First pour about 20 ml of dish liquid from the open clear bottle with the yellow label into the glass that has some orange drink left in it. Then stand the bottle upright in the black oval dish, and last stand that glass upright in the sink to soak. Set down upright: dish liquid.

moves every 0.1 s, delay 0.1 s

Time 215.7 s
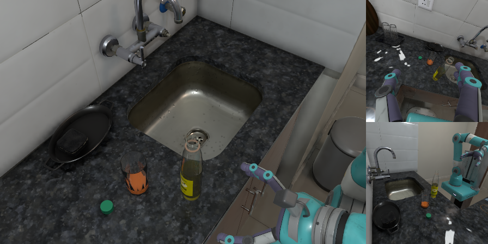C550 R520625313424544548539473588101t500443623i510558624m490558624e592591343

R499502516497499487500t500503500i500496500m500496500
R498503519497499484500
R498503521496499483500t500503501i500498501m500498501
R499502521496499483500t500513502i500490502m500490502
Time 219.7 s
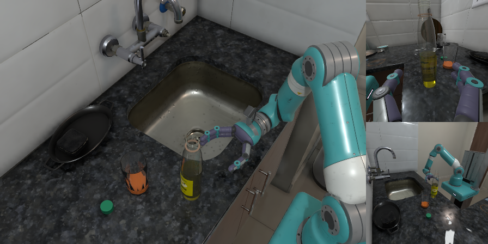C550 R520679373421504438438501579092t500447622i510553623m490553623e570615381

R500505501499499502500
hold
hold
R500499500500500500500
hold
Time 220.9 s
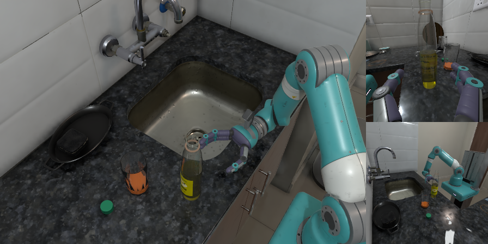C550 R518681372423500437437500577082t500452622i510548623m490548623e568620384

R478503484t500507501i500495501m500495501
R480502485t500497500i500497500m500497500
R484501487t500500499
R487501489t500501499
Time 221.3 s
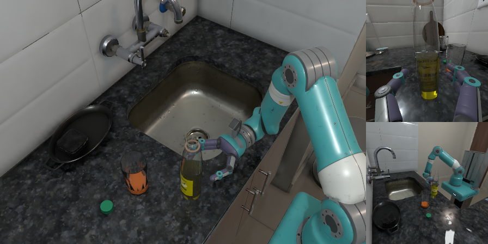C550 R509682365423500437437500577068t500459623i510541624m490541624e561619382

R490501492t500509500i500494500m500494500
R493500494t500502500i500500499m500500499
R496499497t500505500i500495500m500495500
Rt500497500i500502500m500502500
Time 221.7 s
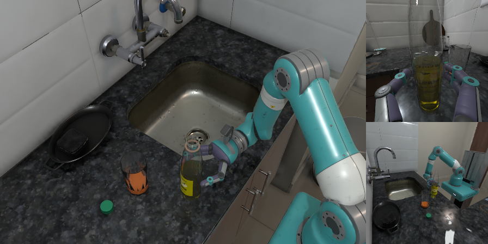C550 R505682361422500437437500578061t500462622i510537623m490537623e557619380

Ri500502500m500502500
Rt500501500i500496500m500496500
Rt500504500
hold
Rt500505500i500495500m500495500
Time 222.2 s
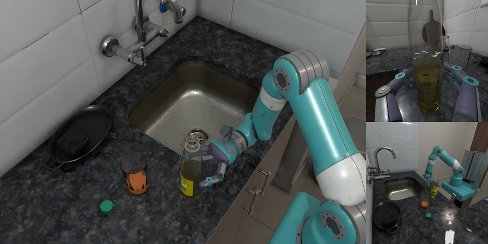C550 R504682361422500437437500578059t500462622i510535623m490535623e557619380

Rt500505500i500495500m500495500
Ri500495500m500495500
Rt500505500i500495500m500495500
Ri500497500m500497500
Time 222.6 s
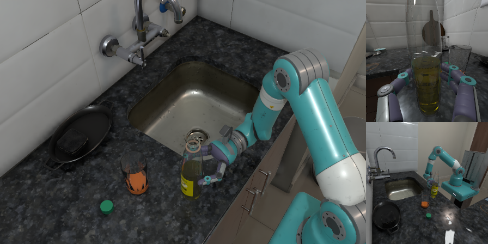C550 R504682361422500437437500578049t500467622i510531623m490531623e557619380

Rt500513497i500491498m500491498
Rt500521494i500484496m500484496
Rt500523493i500482496m500482496
R500496500t500524493i500480496m500480496
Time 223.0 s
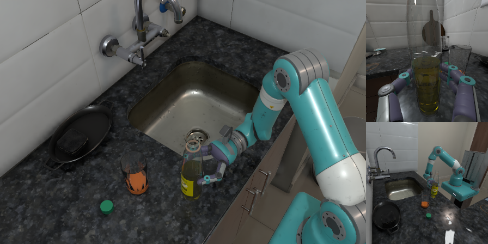C550 R504682361422500437437500578045t500470622i510529623m490529623e557619380

R500491500
R500483500
R500478500i500482495
R501480500
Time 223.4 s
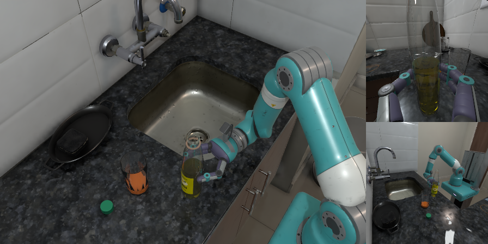C550 R504678361422500437437500578042t500471622i510527623m490528623e558616378

R501487500
R500493500
hold
hold
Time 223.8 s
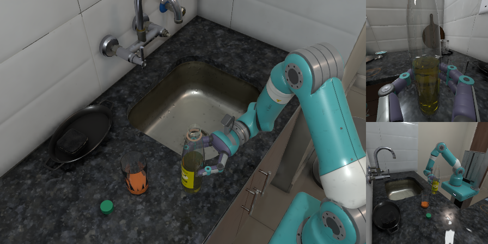C550 R504672361422500437437500578042t500471622i510527623m490528623e559611374

hold
R500500499498500499500
R499500498497500498500
R497499496494499495500
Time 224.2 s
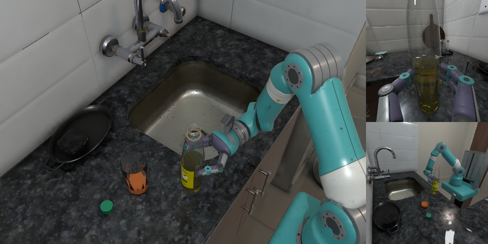C550 R504672361422500437437501578042t500471622i510527623m490528623e559611374

R496499493491499492500
R496499491488499490500
R495498490487499489500
R494498490486499489500
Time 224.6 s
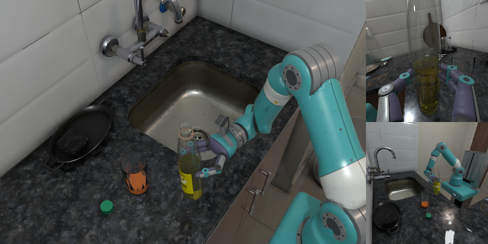C550 R503672358423500436437518575042t500471622i510527623m490528623e558611373

R495499490486499488500
R495499490486498488500
R495498490486498488500
R494498490486499488500
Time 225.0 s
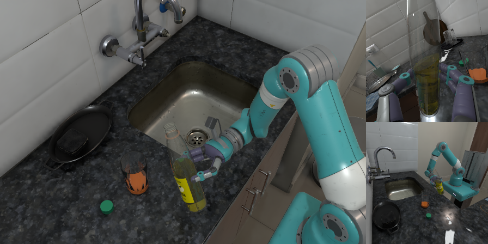C550 R500671354425500434441545567042t500471622i510527623m490528623e555610371

R494498489486499488500
R495499489486499488500
R495499490486499487500
R495498490486499487500
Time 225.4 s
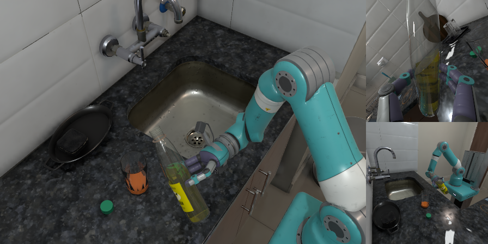C550 R498671349426500433451568554042t500471622i510528623m490528623e553609368

R495498490486499488500
R494498489487498488500
R494499490487498487500
R496499491488499489500
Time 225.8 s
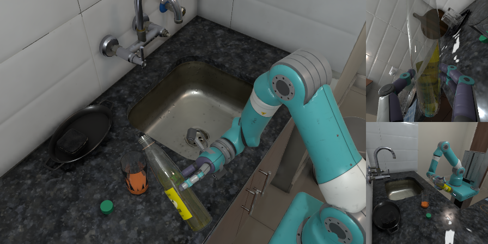C550 R495670344427500431465586537042t500471622i510528623m490528623e551609366

R497499493490500491500
R497498495493500493500
R498499497496499496500
hold
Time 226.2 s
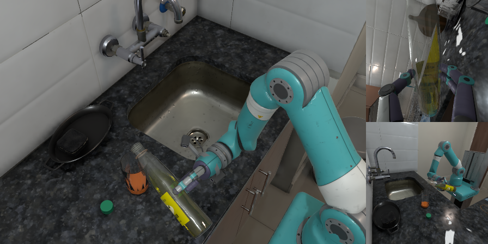C550 R494670341428500431477594524042t500471622i510528623m490528623e549608364

hold
hold
R500499500498500498500
R500499500496500496500
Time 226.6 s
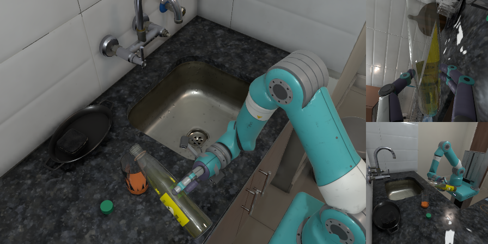C550 R493670341428500430478595522042t500471622i510528623m490528623e549608364

R501499500495500495500
R501500500493500494500
R500500500492500493500
R500499500492500492500
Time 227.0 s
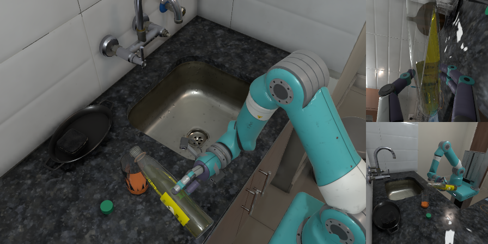C550 R494670340428500430485598515042t500471622i510528623m490528623e549608364

R500499500494500493500t500522494i500481495m500481494
R500499500495500495500t500523493m500481495
R500500500496500497500
R500500500498500498500
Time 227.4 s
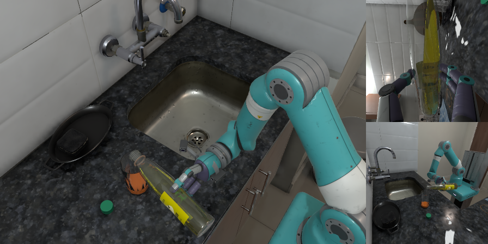C550 R494670341428500430495600505042t500471622i510528623m490528623e549608363

R500499500499500499500
hold
hold
hold
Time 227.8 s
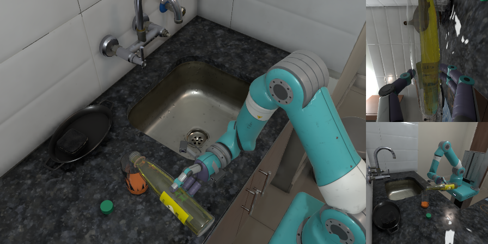C550 R493670340428500430497600503042t500472622i510528623m490528623e549608364

hold
hold
hold
hold
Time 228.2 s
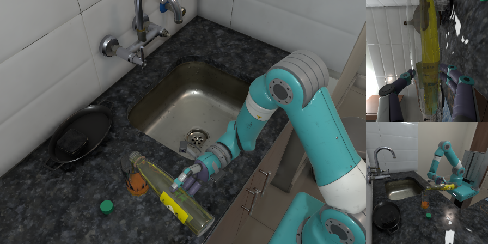C550 R493670340428500430497600503042t500472622i510528623m490528623e549608364

hold
hold
hold
hold
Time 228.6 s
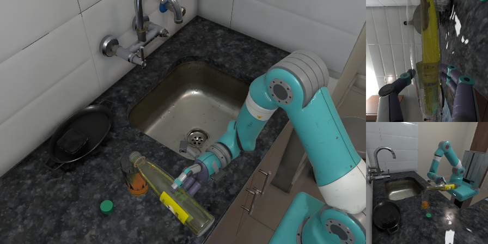C550 R493670340428500430497600503042t500472622i510528623m490528623e549608364

R500500500502500501500
R500500500504500503500
R501499500506500506500
R501499500508500508500
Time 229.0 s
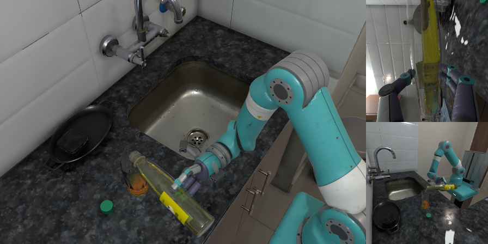C550 R493670340428500430495600506042t500472622i510528623m490528623e549608363

R500500500508500509500
R500500500508500508500
R500499500507500506500
R500499500505500504500
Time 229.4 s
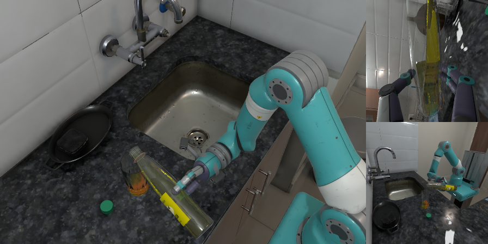C550 R494670340428500430483597518042t500472622i510528623m490528623e549608364

R500500500502500502500
hold
hold
hold
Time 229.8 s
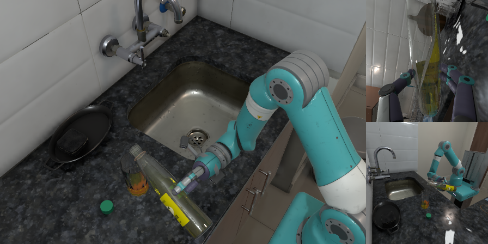C550 R493670340428500430479595522042t500472622i510528623m490528623e549608363

hold
R500499500
hold
hold
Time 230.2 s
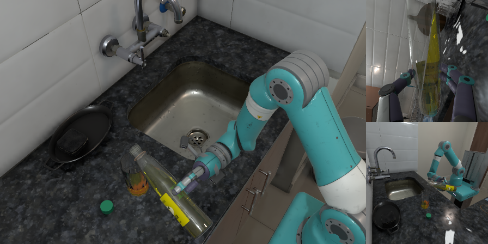C550 R493670340428500430479595522042t500472622i510528623m490528623e549608363

hold
hold
hold
hold
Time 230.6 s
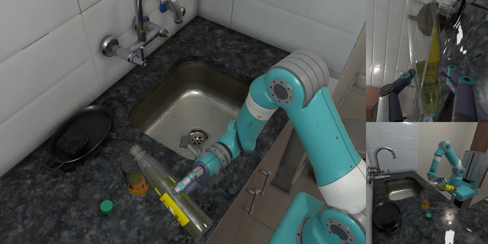C550 R493670340428500430479595522042t500472622i510528623m490528623e549608363

hold
hold
hold
hold
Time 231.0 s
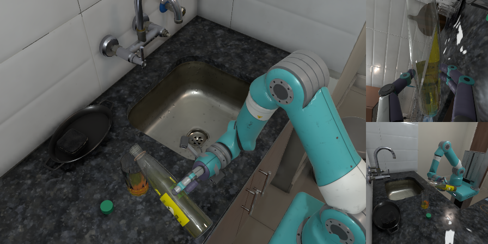C550 R493670340428500430479595522042t500472622i510528623m490528623e549608363

hold
hold
hold
hold
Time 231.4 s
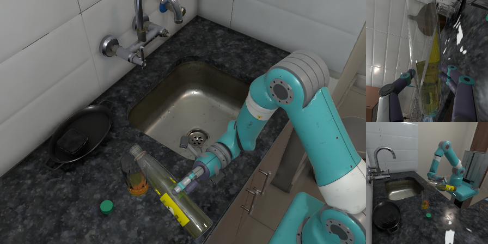C550 R493670340428500430479595522042t500472622i510528623m490528623e549608363

hold
hold
hold
hold
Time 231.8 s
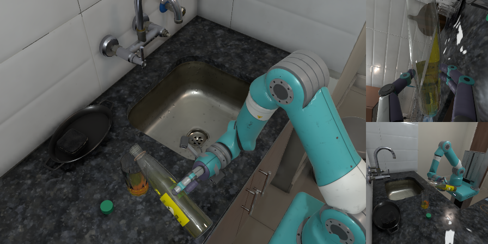C550 R493670340428500430479595522042t500472622i510528623m490528623e549608363

hold
hold
hold
hold
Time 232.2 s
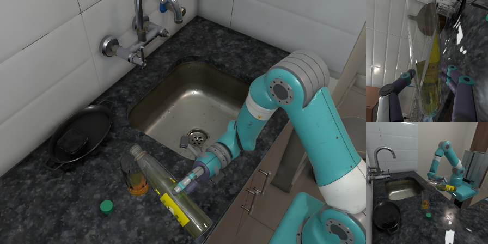C550 R493670340428500430479595522042t500472622i510528623m490528623e549608363

R501499503501501501500
R502498507503501503500
R503497514505502505500
R503496520507504507500
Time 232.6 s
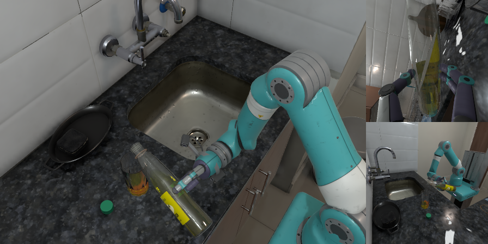C550 R494670342428500431477594525042t500472622i510528623m490528623e550608364

R504495526510505509500
R505494530512505511500
R505493532513505511500
R505494532514506511500
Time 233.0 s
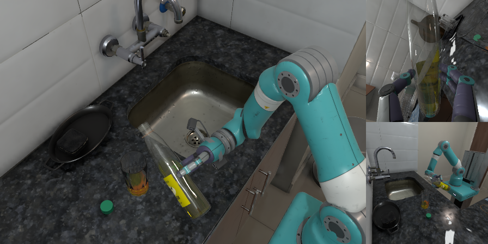C550 R495668353423500436467586540042t500472622i510528623m490528623e554608367

R503494531514506510500
R500494531514506510500
R496494531513507510500
R493495530513508509500
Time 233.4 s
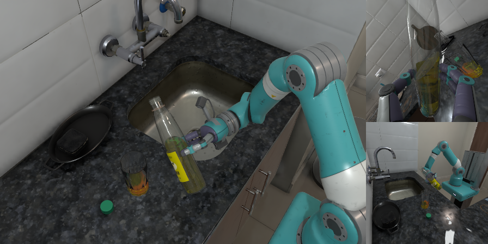C550 R497665367418501442458568560042t500471622i510528623m490528623e559608370

R489495530514508508500
R485495529514508508500
R481496529514509508500
R478497528514510507500
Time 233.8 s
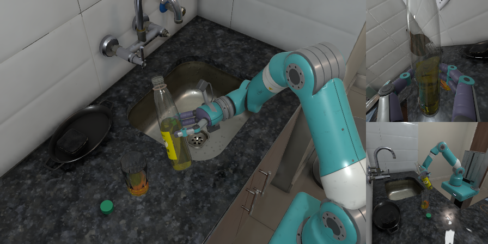C550 R492663381412500452458548577042t500472622i510528623m490528623e559610373

R474497527514511506500
R470497527514511505500
R468498527514511505500
R466499527514512504500
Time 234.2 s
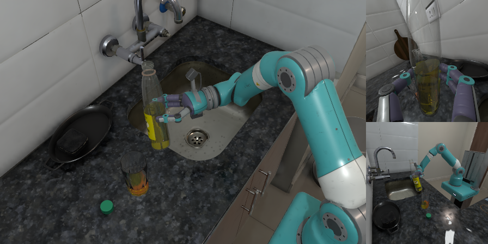C550 R480662393406500466467526591042t500471622i510528623m490528623e555613374

R461500526513513503500
R457501525512513502500
R454504523509513501500
R452506521505513501500
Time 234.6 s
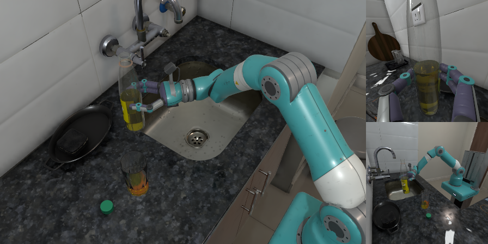C550 R463662405402500483483506598042t500471622i510528623m490528623e548619375

R451508518503513500500
R451509516501512500500
R457508513500510500500
R465507510500509500500
